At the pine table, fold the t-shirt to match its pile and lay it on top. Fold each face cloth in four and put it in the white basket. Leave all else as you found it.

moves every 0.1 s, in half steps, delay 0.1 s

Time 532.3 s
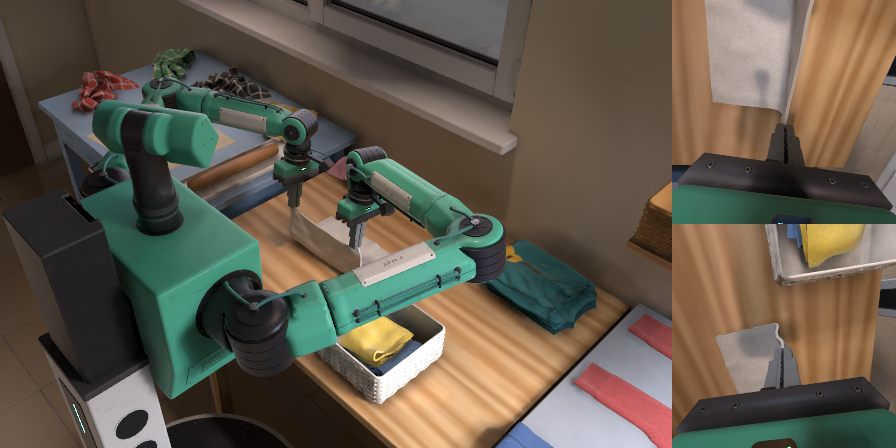C538 R513749544490599490429486431002e564687469 L474751583490599490428486431002e391695619

R529510517495500507500 L524508520495500507500
R535514521493500508500 L529512526493500508500
R536516522493500508500 L531516529493500508500
R536518522492500506500 L530518527493500508500
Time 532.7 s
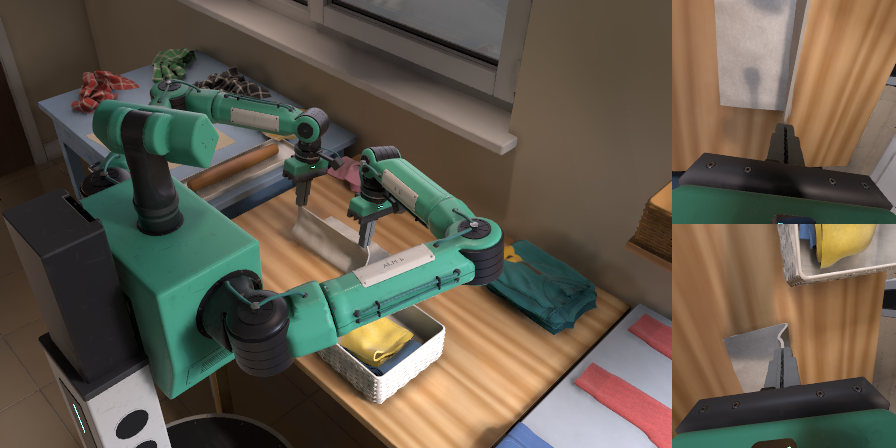C538 R520752548485598486430479432002e563690470 L479753588486598486429480432002e396697618

R533520522492500506500 L529518526491500508500
R529522523491500508500 L527520524491500508500
R526526523491500508500 L526524525492500509500
R526530523492500509500 L525530524493500511500e542510492
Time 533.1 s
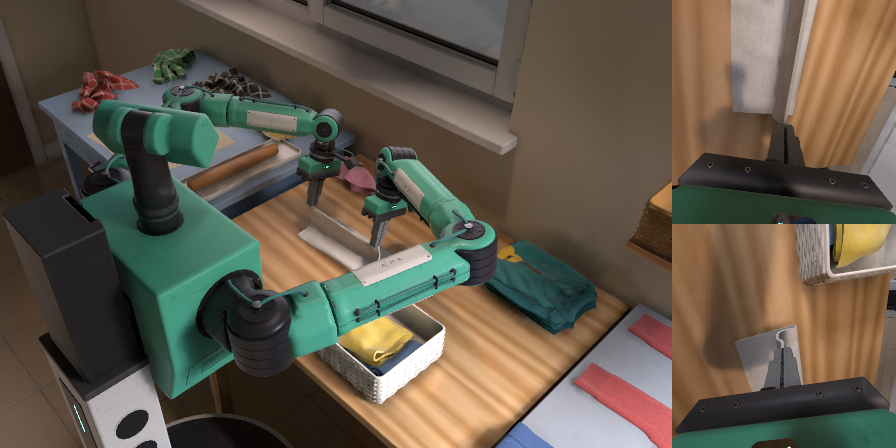C538 R526756553479596480431471433002e562694474 L485758593480596480431471434002e403700618

R525534521492500509500 L525532521492500509500
R525534521492500509500 L525532521493500508500
R522534521491500508500 L522534521493500508500
R521534519492500506500 L522534521493500508500
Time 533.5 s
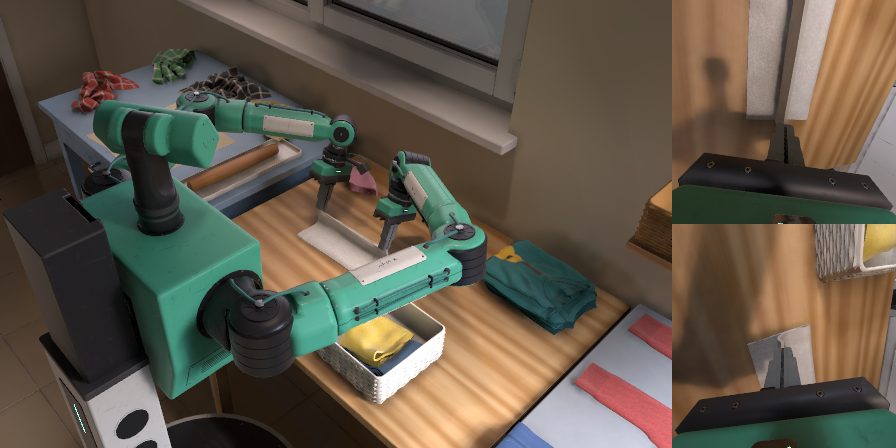C538 R532764558472593474434462436002e559700480 L490765598473593474433463436002e411703616

R519534518494500505500 L521534519492500506500
R519534518495500504500 L521532519494500505500
R517528515497498503500 L517528515498500504500
R513518510 L512518511
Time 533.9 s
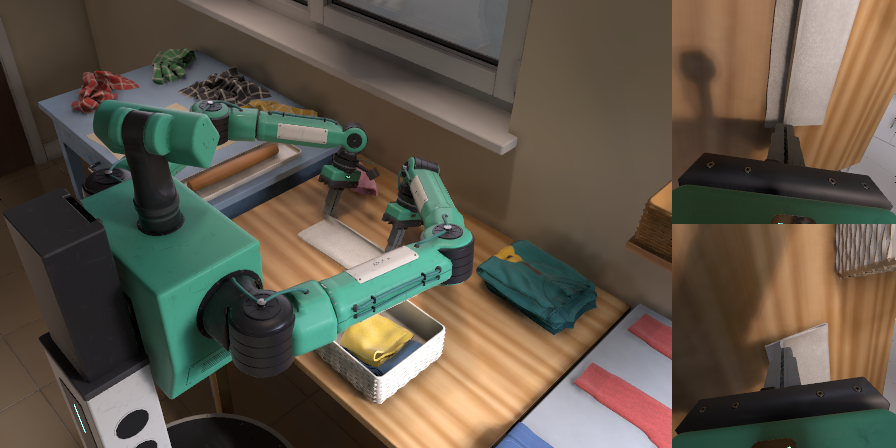C538 R536771563469590470435456438002e555706487 L495773603469590469435456438002e419708613

R507508502500500500500 L504508505
hold
R499500498
hold
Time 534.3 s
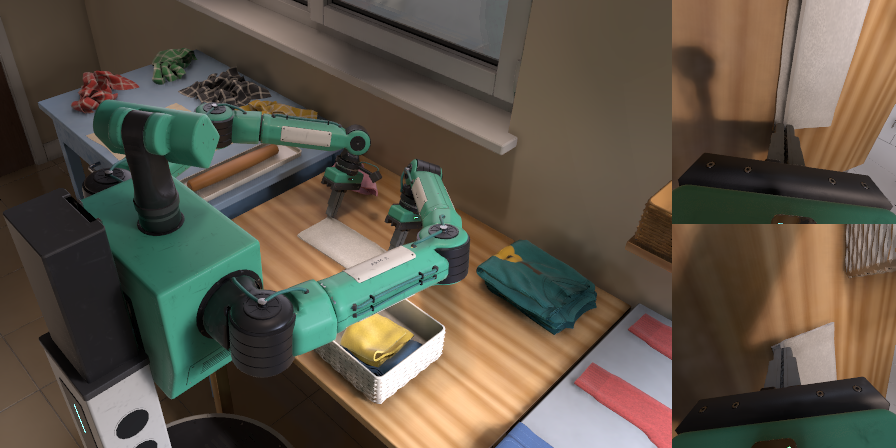C538 R537773564468590469436456438002e553708489 L496775604469590470435457437002e421709612

hold
R503498503 L502498499
R503498507 L503498500
R504498505
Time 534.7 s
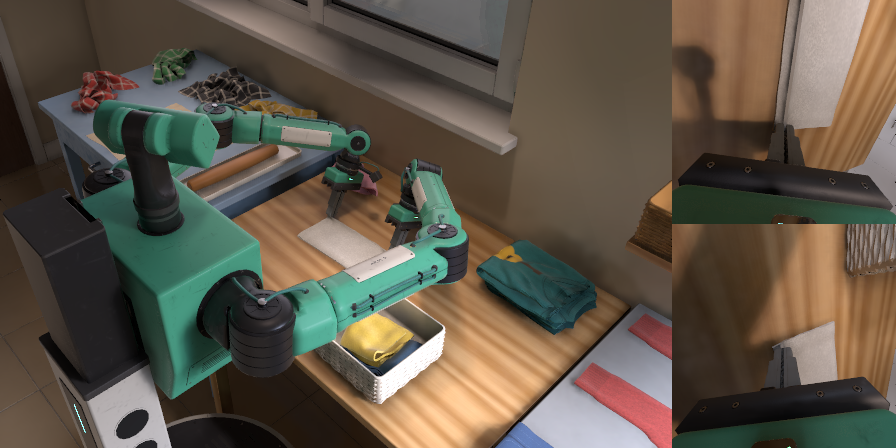C538 R538773565468590469436456438002e553708489 L496775604469590470435456437002e421709612

hold
hold
hold
R499498498500500500520 L499498498500500500520
hold
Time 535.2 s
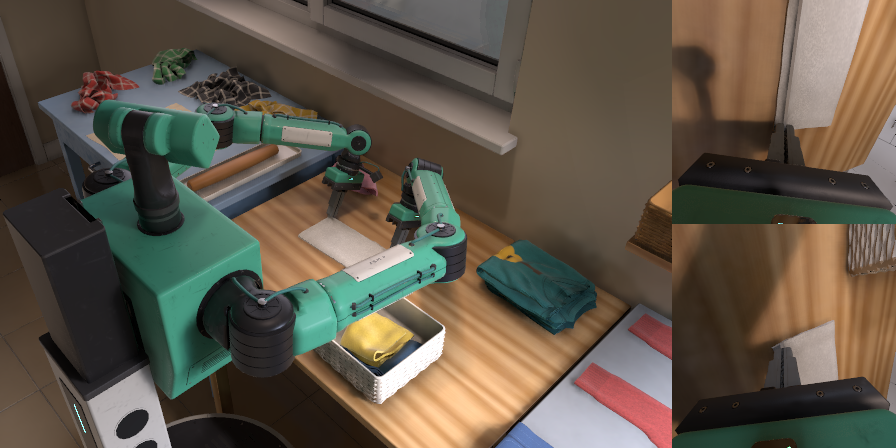C538 R538773565468590469435456438002e552708490 L496775604469590470435457437002e422709612

hold
hold
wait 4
R507496505 L507496505
R517496515 L517496515
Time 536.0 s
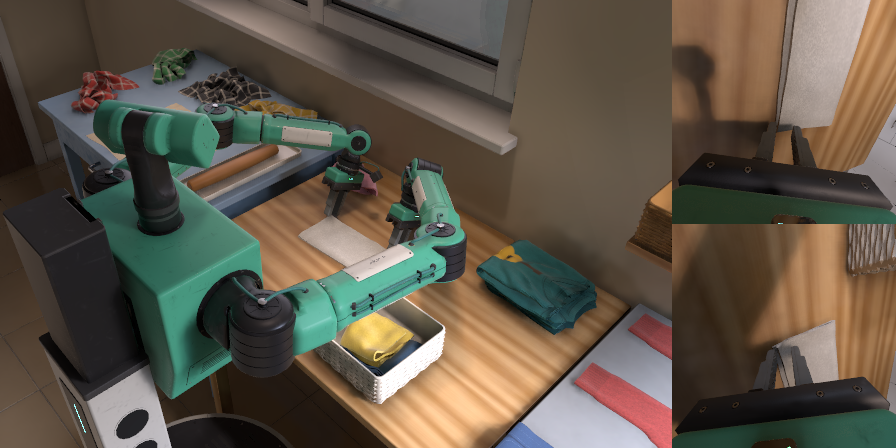C538 R538773565468590469436456438022e552708490 L496775605469590470435456437022e422709612

R527490527 L527490524
R531484529502500499500 L531482529
R523472522505496496500 L525472524503500495500e530482489
R512464508511492494500 L514466514508500491500
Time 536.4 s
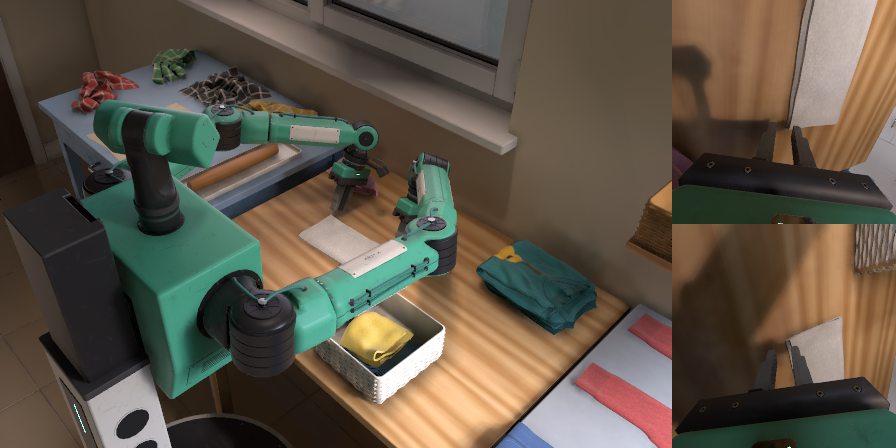C538 R543772570468590469435456438022e547708496 L501773609468590469435456438022e428709609

R502458499515488490500 L503458507513500487500
R498456494518486488500 L497458505514500486500
R494452492518486488500 L494456505516500485500
R491450492520486489500 L492456506516500485500
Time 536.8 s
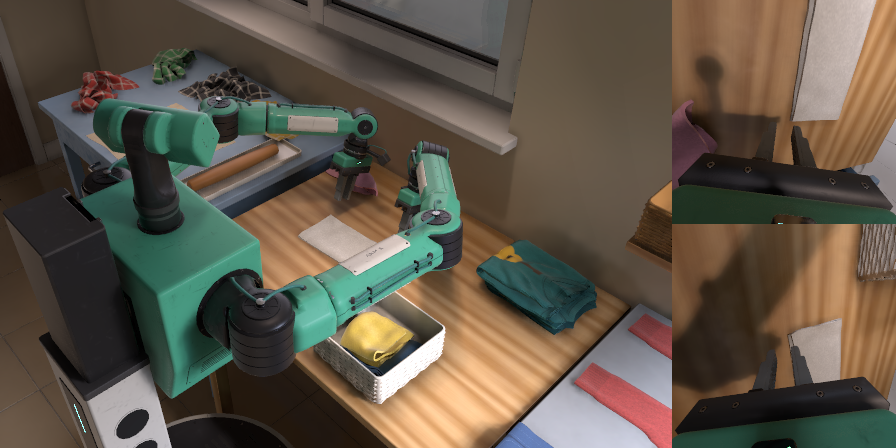C538 R545764571476594476438466429022e551701492 L503765612476594476432466435022e424703611

R490456490515490493500 L492460506513500487500
R491466489511492494500 L494468505508500491500
R495482491 L496484501
hold
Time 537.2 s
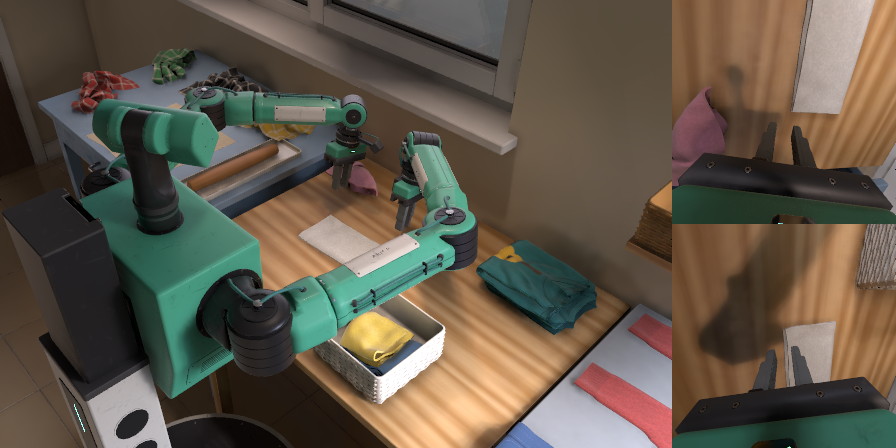C538 R543755570484598485442479421022e555695485 L502758614485598485429479432022e417699614

R500498497500500500500
R499498498
R497498497500498500536 L499496498502500499504
R493498495502492499500 L497492505
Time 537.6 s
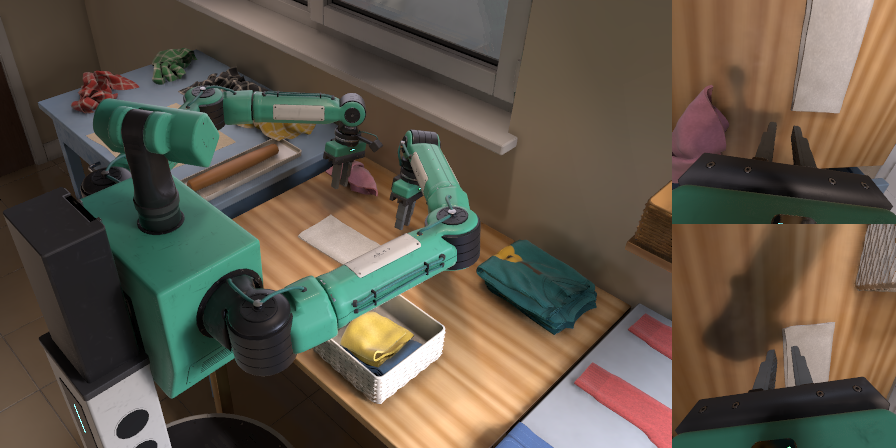C538 R543754570485598485443479420022e556694485 L502757614485598485429479432022e417698614

R489498493503484497500 L493490513500498497500
R487498490506474498500 L489486524501498494500
R483500488506466498500e502494496 L485482533501500492500e481490505
R480502488507462497500 L483480537502500490500
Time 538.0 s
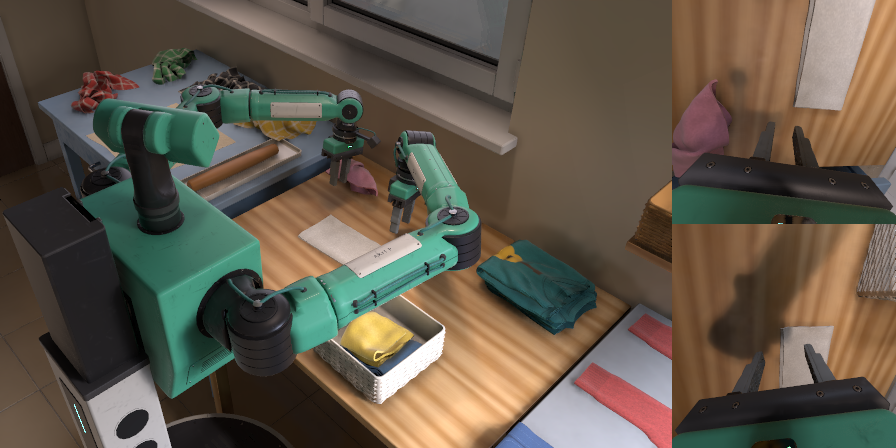C538 R541755569488598486452482414058e556694484 L501756617488598486430481432026e414698615

R480502488507460497500 L484482534502500490500
R480502488507460497500 L484484534501500492500
R480502488507460497500 L484486534501500492500
R481504487507462497500 L482486535501500492500
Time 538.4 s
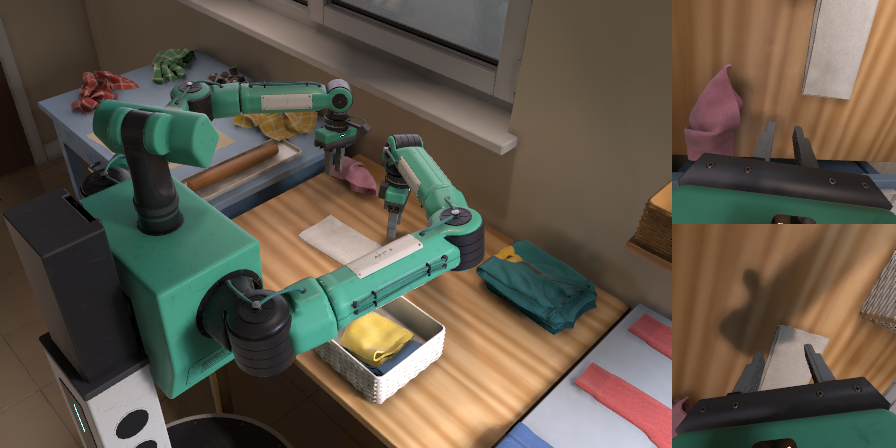C538 R537755567494599488478487403058e557693482 L497752625494599487428486432026e408696616

R481504487507462497500 L482488535501500492500
R480506488507462497500 L482490535502498490500
R481506490506462498500 L481492534502498490500
R483508488506460501500 L481492534
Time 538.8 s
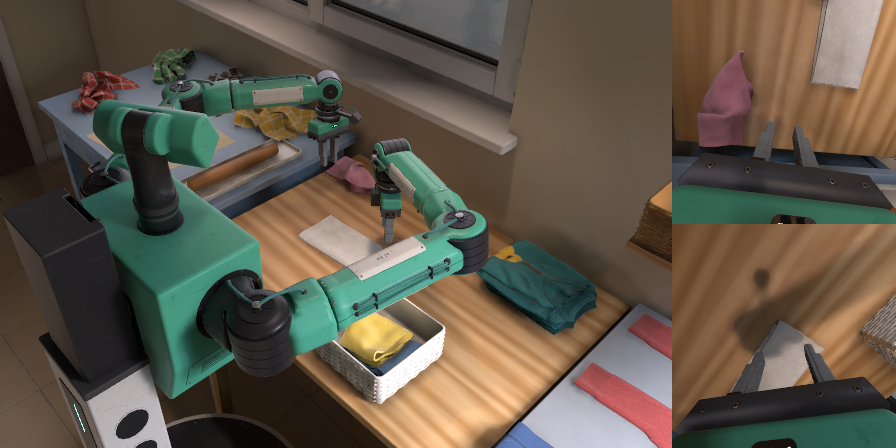C538 R533757565500600493505493400058e559693480 L494750633500599487428492431026e403697618

R483510488504460502500 L481492534501498494500e486496501
R484516487504460502500 L482494532501498494500
R481520487504460502500e502508499 L481494534501498494500
R483522488504462502500e502508499 L480494532501496494500
